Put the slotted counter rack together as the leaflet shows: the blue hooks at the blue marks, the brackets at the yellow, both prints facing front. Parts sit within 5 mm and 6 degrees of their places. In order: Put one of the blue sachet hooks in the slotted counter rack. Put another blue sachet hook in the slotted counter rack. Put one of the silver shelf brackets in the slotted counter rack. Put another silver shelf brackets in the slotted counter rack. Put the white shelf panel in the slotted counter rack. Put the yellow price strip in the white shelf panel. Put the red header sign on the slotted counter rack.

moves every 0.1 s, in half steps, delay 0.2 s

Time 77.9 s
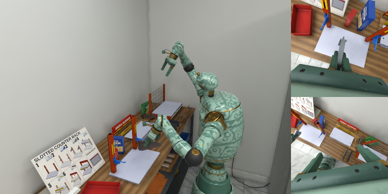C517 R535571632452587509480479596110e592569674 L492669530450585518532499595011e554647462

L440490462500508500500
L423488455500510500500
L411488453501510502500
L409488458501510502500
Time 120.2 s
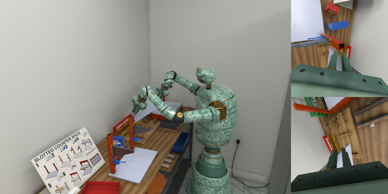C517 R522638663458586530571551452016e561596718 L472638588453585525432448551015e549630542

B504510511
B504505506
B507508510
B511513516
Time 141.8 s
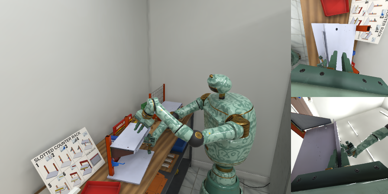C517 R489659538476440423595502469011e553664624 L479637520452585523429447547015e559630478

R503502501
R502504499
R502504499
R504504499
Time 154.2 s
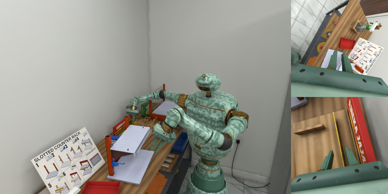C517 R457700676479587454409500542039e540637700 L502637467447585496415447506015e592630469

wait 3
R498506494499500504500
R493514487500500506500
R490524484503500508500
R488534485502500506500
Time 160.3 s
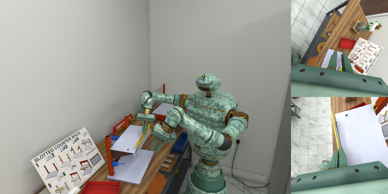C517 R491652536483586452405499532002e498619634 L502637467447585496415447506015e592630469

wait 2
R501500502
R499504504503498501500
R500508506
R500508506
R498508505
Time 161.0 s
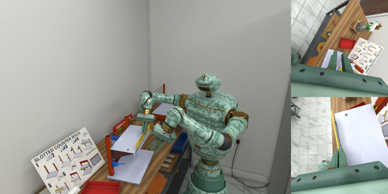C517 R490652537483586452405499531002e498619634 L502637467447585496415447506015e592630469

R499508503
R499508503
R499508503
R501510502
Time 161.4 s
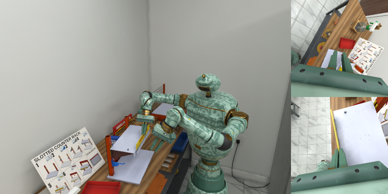C517 R490654538483586453405499531002e498620635 L502637467447585496415447506015e592630469

R501510502
R501510502
R500510500
R502510499
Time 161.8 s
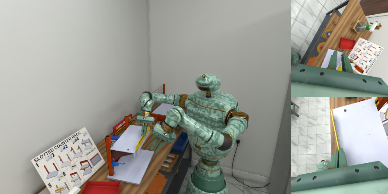C517 R490657538483586452405498531002e498621636 L502637467447585496415447506015e592630469

R503508501
R501506502
hold
hold
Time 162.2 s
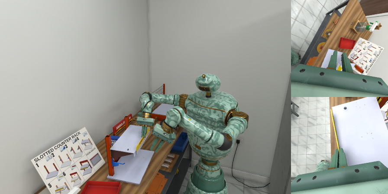C517 R490659538483586452405499531002e498622636 L502637467447585496415447506015e592630469

hold
R502500499500500500540
R502500499500500500540
R503498501500500500540
R501498502500500500512
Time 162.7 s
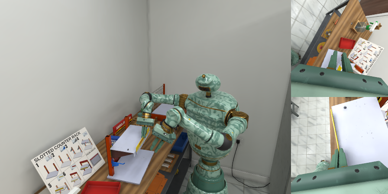C517 R490660538483586452405499531007e498623636 L502637467447585496415447506015e592630469

hold
hold
R502494499
R502482499
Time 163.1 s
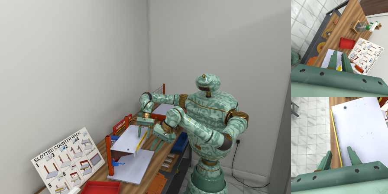C517 R489659538483586452405499531050e498623636 L502637467447585496415447506015e592630469

R501470504
R501464510
R499468526
R497478550
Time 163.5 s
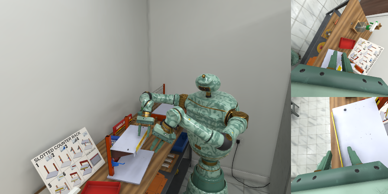C517 R490656538483586452405499531050e498621636 L502637467447585496415447506015e592630469

R493488575e512496570
R488492593e519496584
R483494602
R480496605
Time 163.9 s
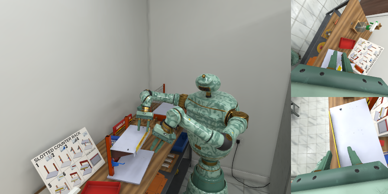C517 R488651548483586452405498531050e499619646 L502637467447585496415447506015e592630469

R475498604500502500500
R471502604
R468504602502502499500
R466506601502504499500
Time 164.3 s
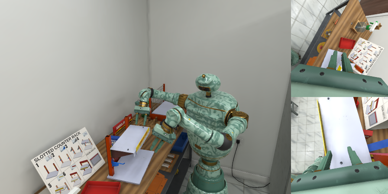C517 R484650570482586452405498531050e506621666 L502637467447585496415447506015e592630469

R464508602
R463508600499502498500
R461510599499504498500
R460514597500504500500
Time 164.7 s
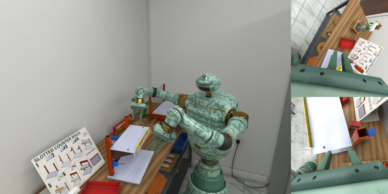C517 R476652592482586452406498533050e516625681 L502637467447585496415447506015e592630469

R458516598
R458518598500502500500
R458520596500504500500
R457524594500504500500
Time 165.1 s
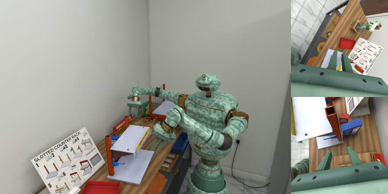C517 R467655614481586452406499535050e525628691 L502637467447585496415447506015e592630469

R459526593501504502500
R461528592501504502500
R459532595500504500500
R461534594500504500500
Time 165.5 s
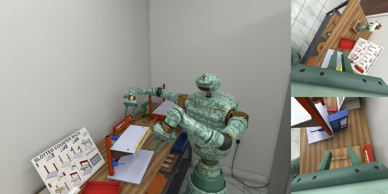C517 R457660634480585451407499537050e530630695 L502637467447585496415447506015e592630469

R464536591
R467540592500504500500
R469542592
R471544591501504502500
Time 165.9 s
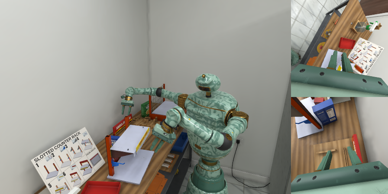C517 R448667655479585451408500539050e531630695 L502637467447585496415447506015e592630469

R476546583
R483542572
R488536557502502499500
R493528539
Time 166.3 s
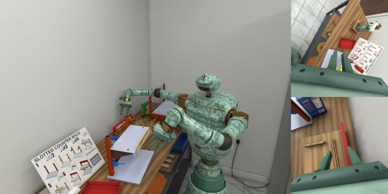C517 R442677674478584451409500541050e526631692 L502637467447585496415447506015e592630469

R494520519
R496516506
R499512498
R499506498
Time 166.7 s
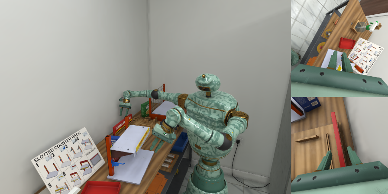C517 R439684683477584451409500542050e520633687 L502637467447585496415447506015e592630469

R500502500
hold
R502500499
hold
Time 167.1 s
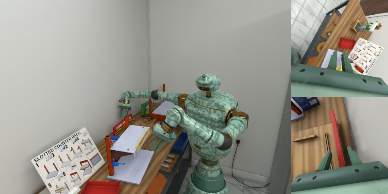C517 R439686683477584451409500542050e520633686 L502637467447585496415447506015e592630469

hold
hold
R501512497
R504528494498502501500
R503542490
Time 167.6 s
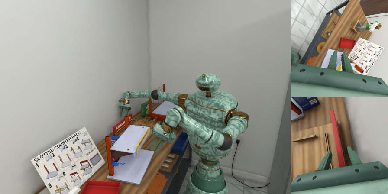C517 R439686683477584452409500542050e520633686 L502637467447585496415447506015e592630469

R499548490
R496542489
R497532491
R501518496
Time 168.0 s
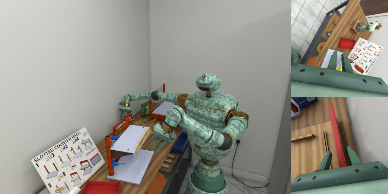C517 R439694681477584451410500543050e520636686 L502637467447585496415447506015e592630469

R500504500501500502500
hold
hold
hold
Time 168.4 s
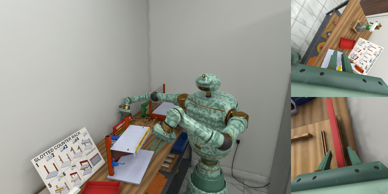C517 R439699680476584451410499543050e519637685 L502637467447585496415447506015e592630469

hold
R503498501500500500460
R503498501500500500460
R502500499500500500465
hold
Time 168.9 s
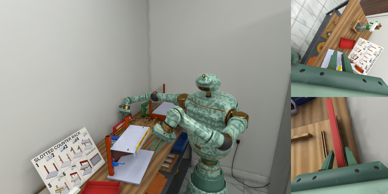C517 R439699680476584451410499543020e519637685 L502637467447585496415447506015e592630469

R500500500
hold
hold
R500488500
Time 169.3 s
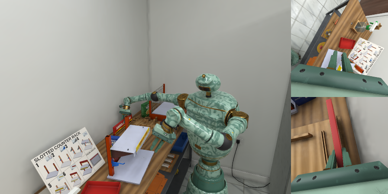C517 R439699680476584451410499543018e519637685 L502637467447585496415447506015e592630469

R500476500
R501460497
R500450489
R502446470
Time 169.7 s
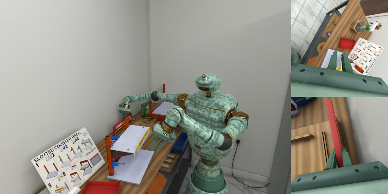C517 R439696680477584451410499543018e520636686 L502637467447585496415447506015e592630469

R501444449
R501440430498498501500
R501434419
R502432416498496501500
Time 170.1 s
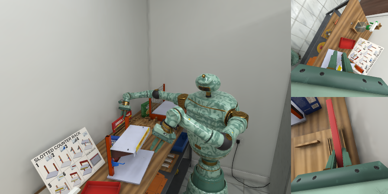C517 R439684672476584452410499543018e523633689 L502637467447585496415447506015e592630469

R503434414
R505434413
R505434413500498500500
R506434415500496500500
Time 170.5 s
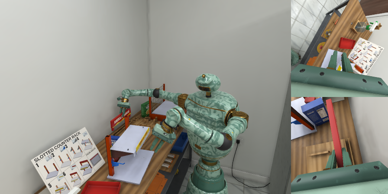C517 R439670653477584451409499541018e524631690 L502637467447585496415447506015e592630469

R508436414
R507436413498496501500
R507436413498496501500
R507436413e468478465
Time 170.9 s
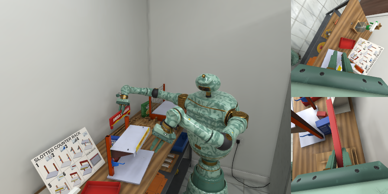C517 R441656635478584451408499539018e520629686 L502637467447585496415447506015e592630469

R507438413500496500500
R509440412
R508442410498496501500
R508442410
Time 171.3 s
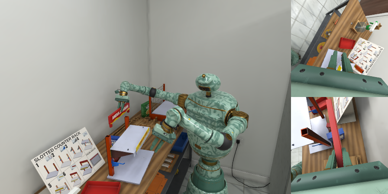C517 R443642616480585451407499537018e513625678 L502637467447585496415447506015e592630469

R508442410498498501500
R508444408500498500500
R507448406500496500500
R508452404
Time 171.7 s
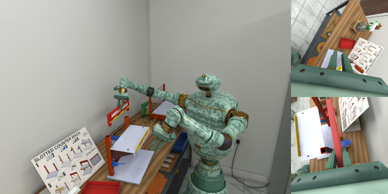C517 R445630596481584450406499535018e506619665 L502637467447585496415447506015e592630469

R506456404499498503500
R508460402499498503500
R505468401
R505480405500498500500
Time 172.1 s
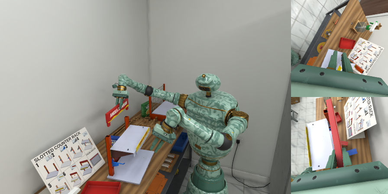C517 R446620575482584450406500533018e501612648 L502637467447585496415447506015e592630469

R503494418
R503510442499498503500
R501522466
R500520487
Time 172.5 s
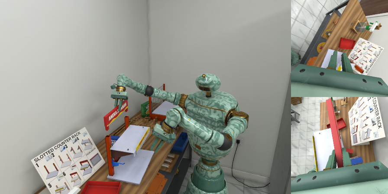C517 R447617555483585450405500531018e501606630 L502637466447585496415447506015e592630469

R501514497
R503510501
hold
R501500502
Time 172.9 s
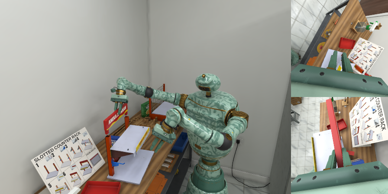C517 R447622552483584449405499531018e500609627 L502637467447585496415447506015e592630469

hold
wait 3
R503500501
R504504499
R506508498
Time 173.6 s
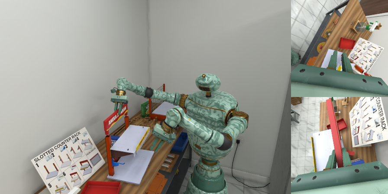C517 R447622552483584449405499531018e500610628 L502637467447585496415447506015e592630469

R506508498502500499500
R504508499
R504508499
R503508501
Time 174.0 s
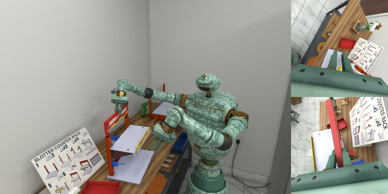C517 R448624552483585450405499531018e500611628 L502637467447585496415447506015e592630469

R503508501
R503508501
R503508501
R502510499
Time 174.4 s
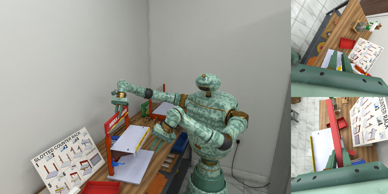C517 R448626552483585450405499531018e499612629 L502637467447585496415447506015e592630469

R502510499
R503508501499500498500
R503508501
R503508501
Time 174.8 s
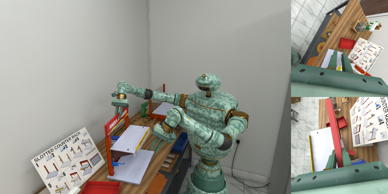C517 R448629552483585450405499531018e499613630 L502637467447585496415447506015e592630469

R503508501
R503510501
R503510501
R503506501
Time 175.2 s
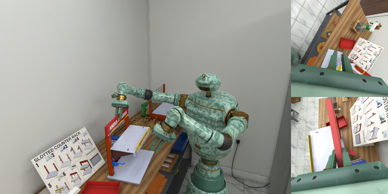C517 R448631552483585450405499531018e499615631 L502637467447585496415447506015e592630469

hold
hold
hold
hold
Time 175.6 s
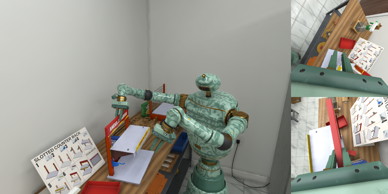C517 R448633552483585449405499531018e498616631 L502637467447585496415447506015e592630469

R502500499500500500524
hold
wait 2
R503496501
R503486501
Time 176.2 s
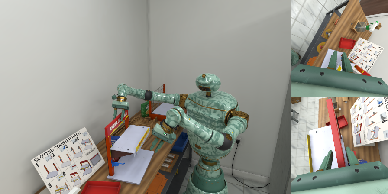C517 R448633552483585449405500531042e498616631 L502637467447585496415447506015e592630469

R501474502
R500456500
R504444501
R523442500
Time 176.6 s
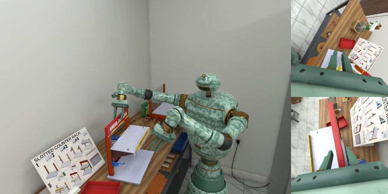C517 R448629552483585449405500531042e499615631 L502637467447585496415447506015e592630469

R544448499
R570458501
R591468500
R591480500
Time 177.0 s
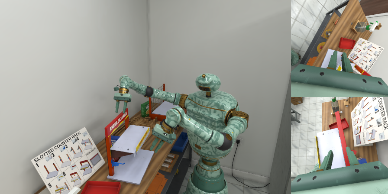C517 R455618552483585449405499531042e500608630 L502637467447585496415447506015e592630469

R581490501
R559496500
R536498500
R517500500
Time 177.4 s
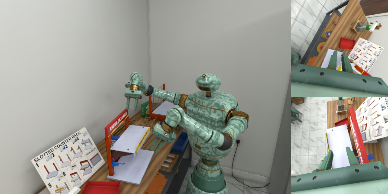C517 R473614552482585450405499531042e501607637 L502637467447585496415447506015e592630469

R507500502
hold
hold
hold
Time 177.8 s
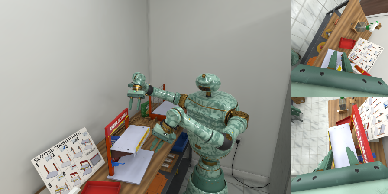C517 R476614552483585450405499531042e501607639 L502637467447585496415447506015e592630469

hold
hold
hold
hold
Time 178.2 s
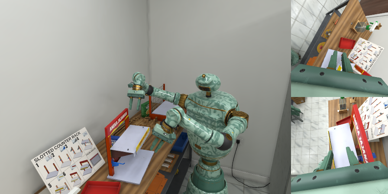C517 R476614552483585450405499531042e501607639 L502637467447585496415447506015e592630469

hold
hold
hold
hold
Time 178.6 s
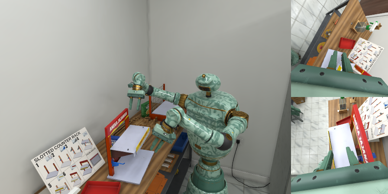C517 R476614552483585450405499531042e501607639 L502637467447585496415447506015e592630469

done
